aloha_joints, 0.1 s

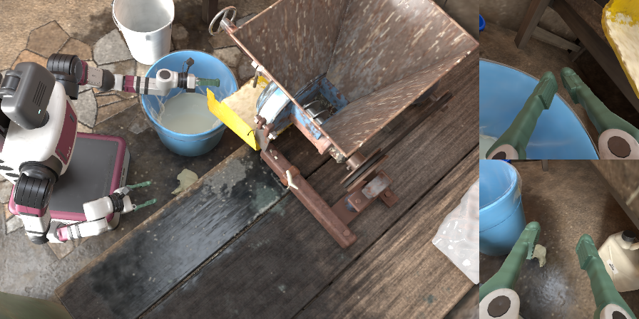R joints -15 15 135 -138 60 -10, 377 -115 485, 77 47 -44, 42 -88 -21, 51. L joints 7 23 76 -59 -3 -45, 574 383 455, 98 12 -12, 17 -60 78, 7. Torso joints 301. Camera 593 -555 2141, 6 34 -94, 99 8 9
[0.115, 0.406, 1.323, -1.032, -0.059, -0.791, 0.07, -0.254, 0.269, 2.362, -2.411, 1.044, -0.171, 0.51, 0.301]

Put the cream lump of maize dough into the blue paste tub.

[0.122, 0.312, 1.405, -0.851, -0.214, -1.011, 0.09, -0.252, 0.273, 2.365, -2.411, 1.046, -0.165, 0.51, 0.301]
